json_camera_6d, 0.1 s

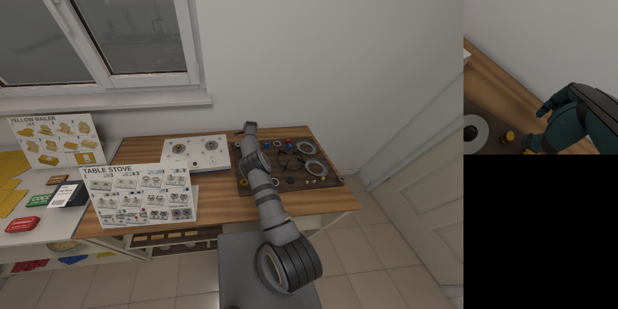R 97 -120 987, 2 54 84, 11 -84 54, 17, tips 12 18 104, 12 60 105, 6 36 62. Base. Head -6 49. Camera 753, 0 -66 -75
{"arm": {"position": [0.097, -0.120, 0.987], "rotation": [-0.994, -0.080, 0.076, 0.109, -0.836, 0.538], "gripper": 0.017, "thumb": [0.012, 0.018, 0.104], "index": [0.012, 0.060, 0.105], "middle": [0.006, 0.036, 0.062]}, "base": [0.000, 0.000, 0.000], "head": [-0.099, 0.851]}

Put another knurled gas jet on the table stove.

{"arm": {"position": [0.093, -0.096, 1.016], "rotation": [-0.994, -0.081, 0.076, 0.109, -0.836, 0.537], "gripper": 0.018, "thumb": [0.012, 0.018, 0.104], "index": [0.012, 0.060, 0.105], "middle": [0.006, 0.036, 0.063]}, "base": [0.000, 0.000, 0.000], "head": [-0.100, 0.850]}
